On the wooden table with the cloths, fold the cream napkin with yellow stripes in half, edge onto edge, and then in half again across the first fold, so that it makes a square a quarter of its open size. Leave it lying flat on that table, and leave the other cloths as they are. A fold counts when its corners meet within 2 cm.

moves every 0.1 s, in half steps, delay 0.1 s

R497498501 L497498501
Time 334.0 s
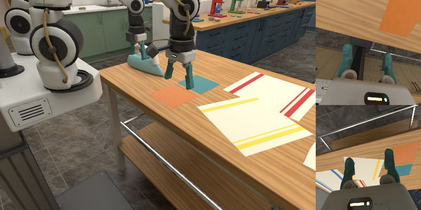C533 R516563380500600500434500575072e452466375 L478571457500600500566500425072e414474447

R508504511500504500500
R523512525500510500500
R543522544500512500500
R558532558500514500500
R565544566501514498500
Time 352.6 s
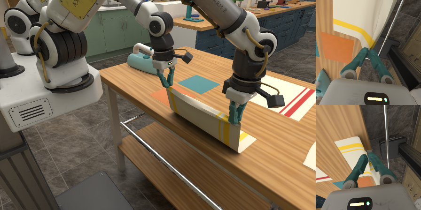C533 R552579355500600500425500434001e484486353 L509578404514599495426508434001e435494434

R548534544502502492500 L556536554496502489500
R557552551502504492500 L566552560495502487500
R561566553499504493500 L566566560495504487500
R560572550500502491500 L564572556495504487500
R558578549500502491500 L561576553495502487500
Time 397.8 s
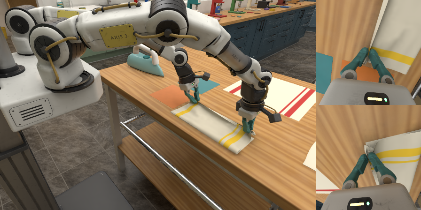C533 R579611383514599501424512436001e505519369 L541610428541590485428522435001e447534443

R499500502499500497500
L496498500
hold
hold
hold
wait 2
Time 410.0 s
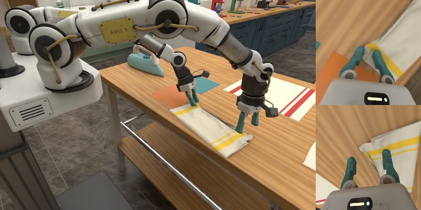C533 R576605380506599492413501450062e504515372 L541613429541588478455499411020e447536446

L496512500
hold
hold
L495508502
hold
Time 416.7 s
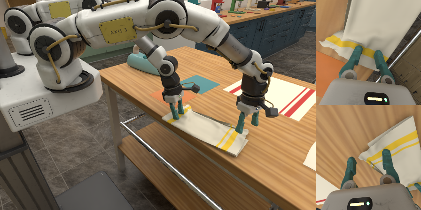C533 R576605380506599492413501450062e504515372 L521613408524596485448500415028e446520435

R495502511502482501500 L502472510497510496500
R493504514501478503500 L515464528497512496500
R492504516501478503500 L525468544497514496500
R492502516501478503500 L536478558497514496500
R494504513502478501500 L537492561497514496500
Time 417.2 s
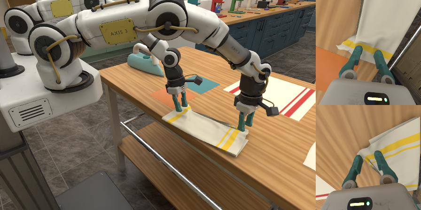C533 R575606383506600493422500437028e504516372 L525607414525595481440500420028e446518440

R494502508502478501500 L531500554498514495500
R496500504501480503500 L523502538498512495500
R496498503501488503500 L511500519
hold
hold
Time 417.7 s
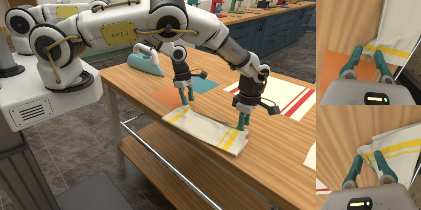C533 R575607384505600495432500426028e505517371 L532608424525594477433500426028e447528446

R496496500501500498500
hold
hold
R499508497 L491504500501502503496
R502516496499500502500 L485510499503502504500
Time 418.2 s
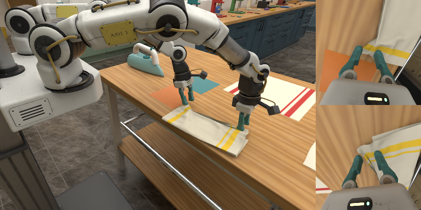C533 R575607384506600496433500426028e505516371 L532607424525594478433500426028e447528446

R501518498 L487512500503500504500
R497512501 L491510500
R497504501 L495506502
hold
hold
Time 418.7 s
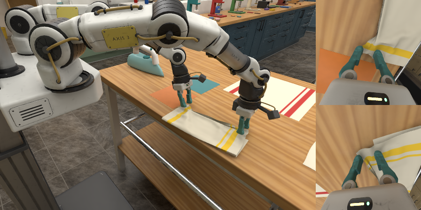C533 R576611384505600495433499426028e505520372 L531610424523595479433500426024e447529445

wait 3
R496502500 L496502498
R496510500501500498500 L496512498
R498514499 L496516498
R498510499 L498510499503500499500
R498504499 L496506498
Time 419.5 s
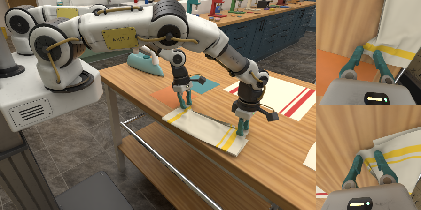C533 R575613384505600496433500426028e506521371 L531613424523595479433500426024e447531445

R496502498 L496502498
L496502498
R497502501
hold
hold
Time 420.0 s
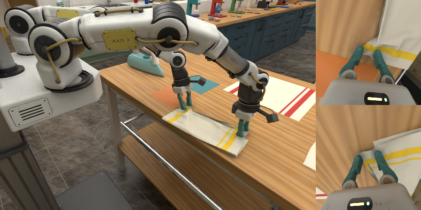C533 R576614384505600495433500426028e506523372 L531613423523595480433501426024e447532444

hold
L496504500
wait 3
R498504499 L496504498499502502500
L496504498497502501500
hold
hold
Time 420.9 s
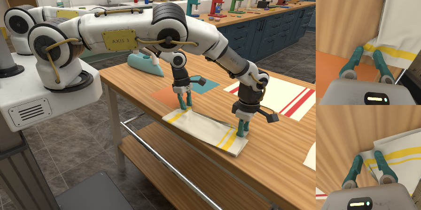C533 R576614384505600495432500426028e506523372 L531613423523595479432500427024e447533444

hold
R497502501498500499500
hold
hold
hold
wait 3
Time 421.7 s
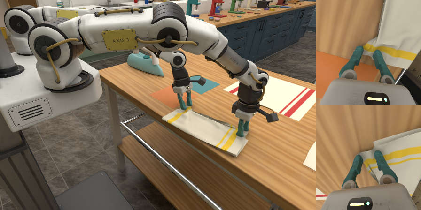C533 R576614384506600495432500426028e506523372 L531613423523595478432500427024e447533444

R498504499500500500490 L496504498500500500490
R498504499500500500490 L496504498500500500490
R497502501500500500490 L496504498500500500490
R497502501500500500490 L497504501500500500491
R496502500500500500491 L497504501500500500493
R496502500500500500491 L496504500500500500493
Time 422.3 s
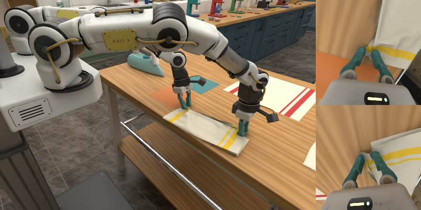C533 R576614384505600495432500426008e506523372 L531614423523595479432500427014e447533444

R497502501500500500495 L496504500500500500493
hold
L496502500500500500495
R497502501
L498502499
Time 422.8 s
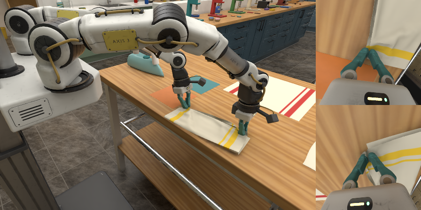C533 R576614384505600495432500426001e506523372 L531614423523595479432500427000e447533444

L498504499
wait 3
R497504501
hold
hold
R497502501
hold
hold
L496502500500500500525
hold
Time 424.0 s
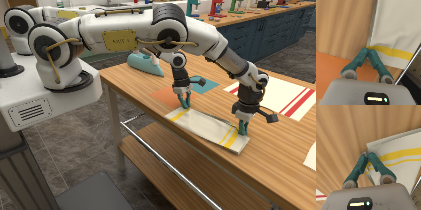C533 R576614384505600495432500426001e506523372 L531614423523595479432500427000e447534444

hold
hold
hold
hold
hold
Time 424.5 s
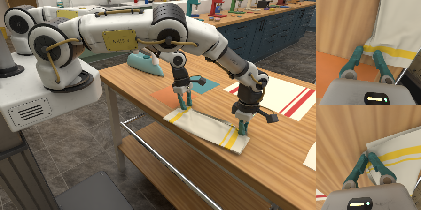C533 R576614384505600495432500426001e506523372 L531613423523595479432500427025e447533444

hold
hold
hold
L496504500
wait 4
L496492500
L496486498502498501500
L494484495503488504500
L490488493504478504500
L491492496504482504500
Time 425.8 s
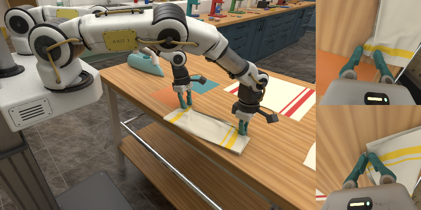C533 R576614384505600495432500426001e506523372 L531612423522595480434500425025e447531443

hold
hold
hold
L498500499498500499508
hold
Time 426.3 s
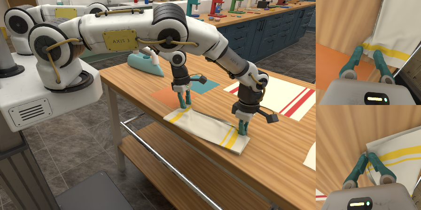C533 R576614384505600495432500426001e506523372 L530611422522596484441500420025e447529442

hold
hold
hold
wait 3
L498504499
L499516497
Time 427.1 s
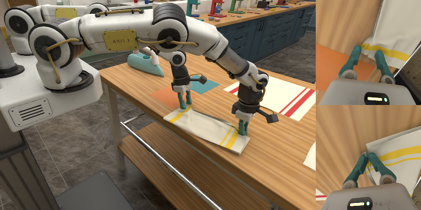C533 R576614384505600495432500426001e506523372 L530611422522596483441500420033e447529442

L499522497
L496516498
L496512500
L496510500502498501500
hold
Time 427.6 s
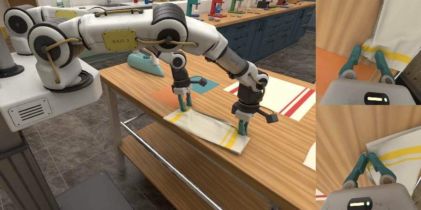C533 R576614384505600495432500426001e506523372 L531613422523596483441500420033e447533441

hold
hold
L496508500499502502500
L496506500
hold
hold
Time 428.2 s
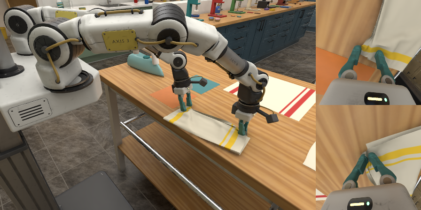C533 R576614384505600495432500426001e506523372 L531613422522596483441499420033e447533441

hold
L496506500499500502490
L496506500499500502490
L496506500500500500490
hold
L494504499500500500490
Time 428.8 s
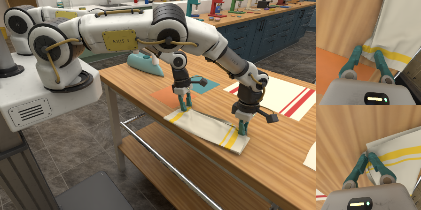C533 R576614384505600495432500426001e506523372 L531613422522596483441499419023e447533441

L494504499499500502490
L496504500499500502493
L496504500500500500493
L497502501500500500495
hold
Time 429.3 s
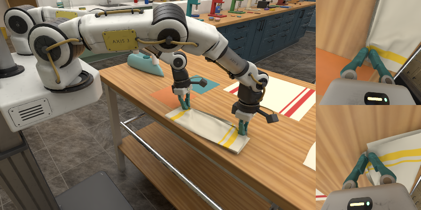C533 R576614384505600495432500426001e506523372 L530614422521596483441499419002e447533441

L496504500
hold
hold
L497506501
hold
hold
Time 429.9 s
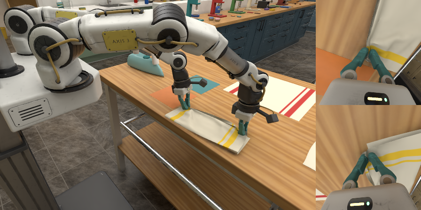C533 R576614384505600495432500426001e506523372 L530614422521596483441499419002e447534441

L496504500
hold
hold
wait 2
R499502502 L499504502499500497500
R503500504497502496500 L505502507496500494500
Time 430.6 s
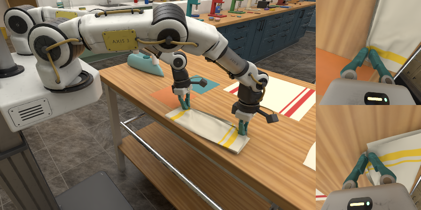C533 R576614384505600495432500426001e506523372 L530614422521596483441499419002e447534441

R506500505496504496500 L513500513494500490500
R510500507495506493500 L518500518493500487500
R513498506495508493500 L520500519492500485500
R511498505495508493500 L520498519492500485500
R509498504495506493500 L517498515494500486500
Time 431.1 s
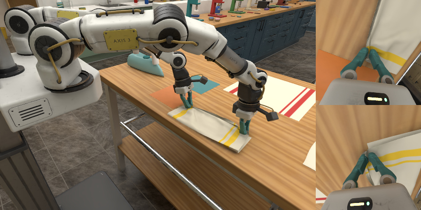C533 R578614385509599491429500429001e506524375 L534614425529593478441500419002e447534444

R507498504496504494500 L513498513496500489500
R503498504497502496500 L505498507497500492500
L500498504
hold
hold
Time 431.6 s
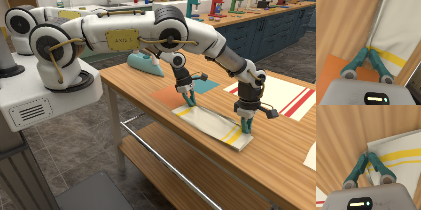C533 R580614386512599488427500432001e506525377 L538614427537590475441502419002e447535447

hold
R496488500 L496486500
R496474500 L496474500
R494456495 L492456498
R489448490 L487450496
R491460491 L487462496
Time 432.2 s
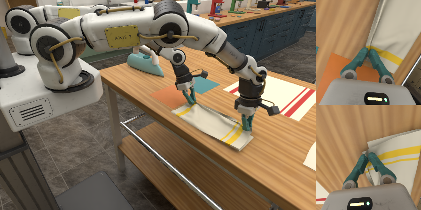C533 R580608385512598488427500432001e505518375 L537608427537590475441502419002e446526449

L492482498
hold
hold
hold
hold
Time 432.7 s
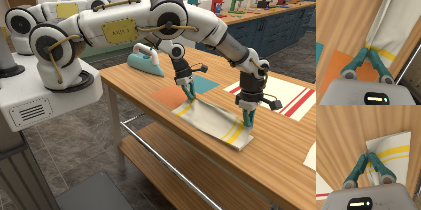C533 R579605384512599488427500431001e505516375 L537605427537590475441502419002e446525449

L494498499
hold
L496498500
hold
hold
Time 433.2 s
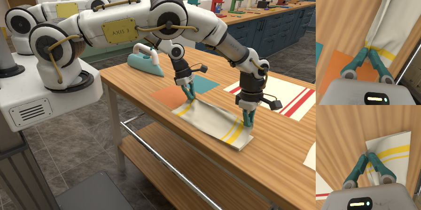C533 R579605384512599488427500431001e505516375 L536605427537590475441502419002e446524449

hold
hold
hold
hold
hold
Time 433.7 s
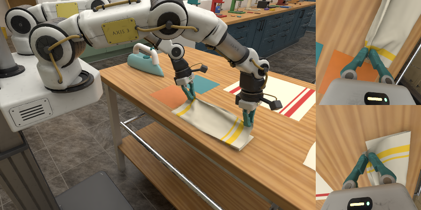C533 R579605384512599488427500431001e505516375 L536605427537590475441502419002e446524449

hold
hold
hold
hold
hold
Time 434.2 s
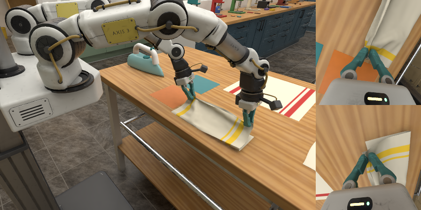C533 R579605384512599488427500431001e505516375 L536605427537590475441502419002e446524449

hold
hold
hold
hold
hold
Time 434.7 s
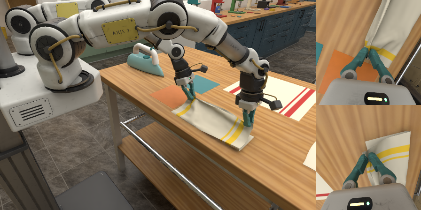C533 R579605384512599488427500431001e505516375 L536605427537590475441502419002e446524449

hold
hold
hold
hold
hold
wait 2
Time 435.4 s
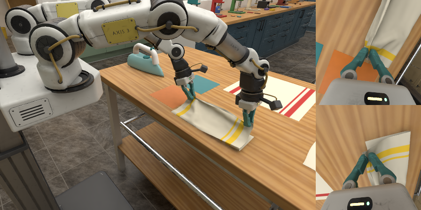C533 R579605384512599488427500431001e505516375 L536605427537590475441502419002e446524449

hold
hold
hold
hold
hold
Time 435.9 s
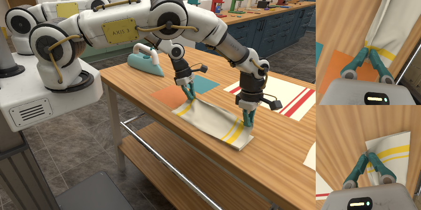C533 R579605384512599488427500431001e505516375 L536605427537590475441502419002e446524449

hold
hold
hold
hold
hold
hold
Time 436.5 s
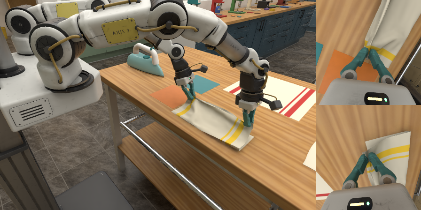C533 R579605384512599488427500431001e505516375 L536605427537590475441502419002e446524449

hold
hold
hold
hold
hold
hold
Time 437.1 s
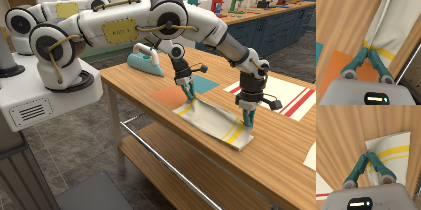C533 R579605384512599488427500431001e505516375 L536605427537590475441502419002e446524449

hold
hold
hold
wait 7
R496494500 L496494500
R491480496502500501500 L490480497503502504500
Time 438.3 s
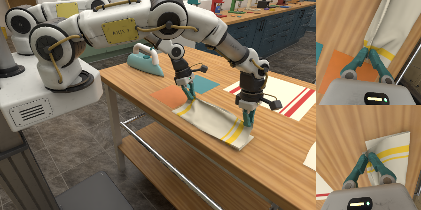C533 R579605384512599488427500431001e505516375 L536605427537590475441502419002e446524449

R487462489504502502500 L486464493505504507500
R477444480505502503500 L478446485507504508500
R470434471504502504500 L470438476505504507500
R459430462 L460434469505506507500
R452436456504500504500 L453438463506506510500
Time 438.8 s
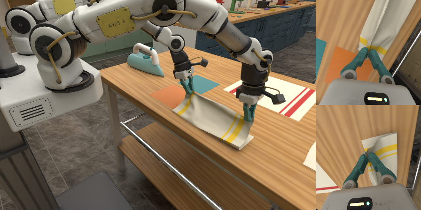C533 R576596380510599491426501432001e501507371 L533595424532592478439502421002e445515447

R446442451504500504500 L449442459506506510500
R444450446504502506500 L446450455507504508500
R439460443504502506500 L443458449507504508500
R436468444504502504500 L443468449504506509500
R443478449504502504500 L448478456504506509500
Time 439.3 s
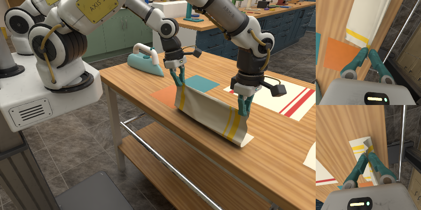C533 R563582368507600494426501433001e491491362 L520582413525595482435503424002e439499442

R454488462 L459488466505504507500
R475496479503500504500 L476494481504502504500
R490498493501500503500 L490498493
hold
hold
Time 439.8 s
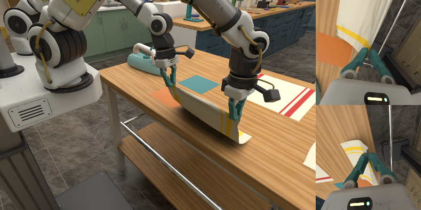C533 R554580360504600496425501434001e485485358 L512579406519597485433502426002e436494439

R496496500
hold
hold
hold
hold
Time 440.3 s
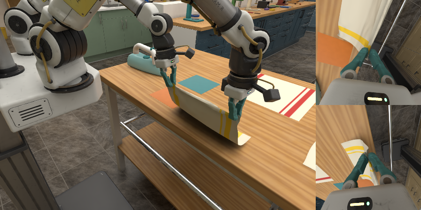C533 R554579360504600496425501434001e485485358 L512579406519597485433502426002e436494439

hold
hold
hold
hold
hold
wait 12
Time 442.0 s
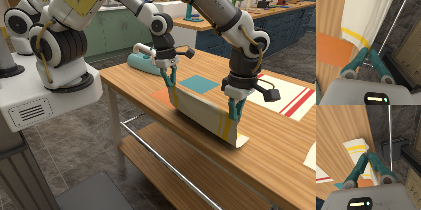C533 R554579360504600496425501434001e485485358 L512579406519597485433502426002e436494439

hold
hold
hold
hold
hold
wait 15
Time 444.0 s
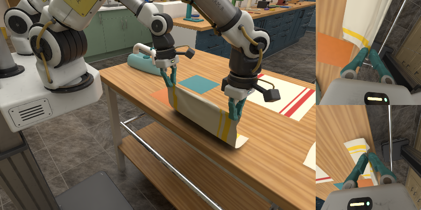C533 R554579360504600496425501434001e485485358 L512579406519597485433502426002e436494439

hold
hold
hold
hold
hold
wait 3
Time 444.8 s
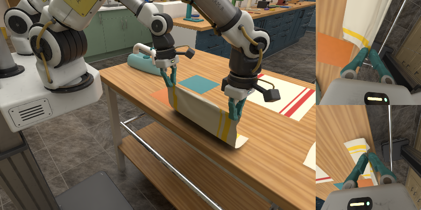C533 R554579360504600496425501434001e485485358 L512579406519597485433502426002e436494439

hold
R503514504 L502514505
R509530509 L508530511496500498500
R520544519 L521544521496500496500
R529546528 L533546532
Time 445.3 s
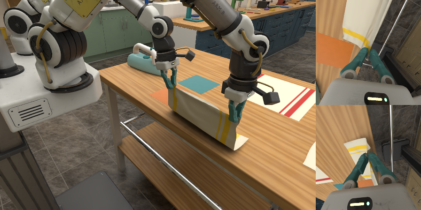C533 R555583360504600496425501434001e487487358 L513582406519597484433501426002e437496439

R534546535499502497500 L539548537497498496500
R536544536 L540546540496498494500
R536544536 L540546540496498494500
R534544535 L537546538498498495500
R530544529499500497500 L533546532498498495500
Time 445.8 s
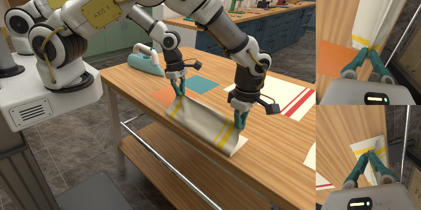C533 R564595369504600496425500434001e497499362 L524595415523596481434501425002e443509443

R526542524 L527544527496498494500
R518534518 L520534519
R510526512501502498500 L512524512497498496500
R504514506 L504514504
L499504502499500497500
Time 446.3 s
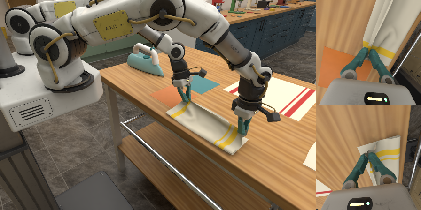C533 R571605374505600496424501435001e502510366 L531605422526594479435501424002e446523445

R497496501499500497500
hold
hold
hold
hold
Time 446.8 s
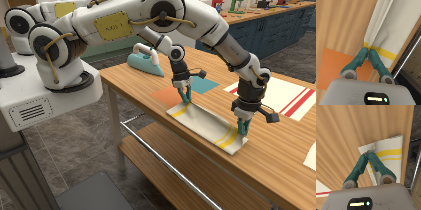C533 R571606375506600495424501435001e503510367 L531606422527594479435502424002e446523445

hold
hold
hold
hold
hold
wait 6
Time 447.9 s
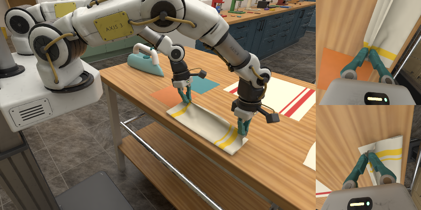C533 R571606375506600495424501435001e503510367 L531606422527594479435502424002e446523445

hold
hold
hold
hold
hold
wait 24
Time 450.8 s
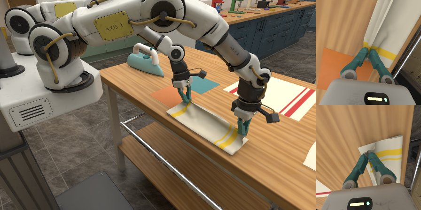C533 R571606375506600495424501435001e503510367 L531606422527594479435502424002e446523445

hold
hold
hold
hold
hold
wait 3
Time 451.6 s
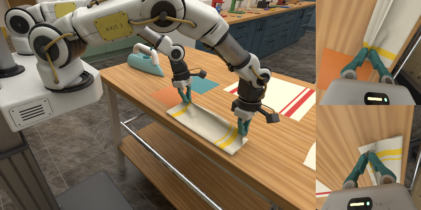C533 R571606375506600495424501435001e503510367 L531606422527594479435502424002e446523445

hold
R509498509503498495500 L505498507501500494500
R522500520505498489500 L516498517502500487500
R533500532504498487500 L525500526501500485500
R541500538504498487500 L531502531501502485500
